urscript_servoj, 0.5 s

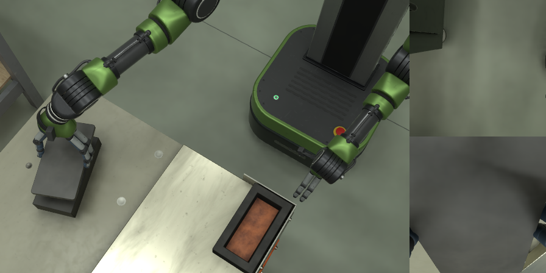R joints 13 62 29 -25 -54 -111, 856 -411 773, 31 15 -94, -40 91 1, 106, tips 0 -63 147, 12 60 147, -12 60 147. L joints -9 6 72 12 -107 8, 444 128 450, 15 -13 -98, -99 -3 -15, 126, tips 0 75 145, 12 -74 147, -12 -74 147. Torso joints 419. Camera 1055 152 1961, -33 -23 -91, -54 84 -1
servoj([0.2298, 1.0862, 0.4980, -0.4440, -0.9446, -1.9426]) # right
rq_move(41) # right
set_thumb([0.000, -0.063, 0.147]) # right
set_index([0.012, 0.060, 0.147]) # right
set_middle([-0.012, 0.060, 0.147]) # right
servoj([-0.1549, 0.1044, 1.2482, 0.2051, -1.8738, 0.1370]) # left
rq_move(0) # left
set_thumb([0.000, 0.075, 0.145]) # left
set_index([0.012, -0.074, 0.147]) # left
set_middle([-0.012, -0.074, 0.147]) # left
set_torso([0.419])

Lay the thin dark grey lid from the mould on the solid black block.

servoj([0.2289, 1.0892, 0.4845, -0.4474, -0.9341, -1.9361]) # right
rq_move(71) # right
set_thumb([0.000, -0.030, 0.149]) # right
set_index([0.012, 0.029, 0.147]) # right
set_middle([-0.012, 0.029, 0.147]) # right
servoj([-0.1536, 0.1096, 1.2268, 0.2036, -1.8584, 0.1322]) # left
set_torso([0.405])
